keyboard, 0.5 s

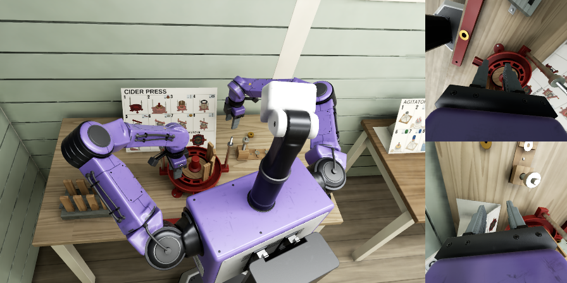R 184 1034 953, 0 100 0, 43 0 -90, 45. L -48 991 645, 0 100 1, -45 0 89, 34. Base. Camera 1198, 7 78 63, 100 -9 0

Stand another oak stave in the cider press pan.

L> a114 f16 s4 e8
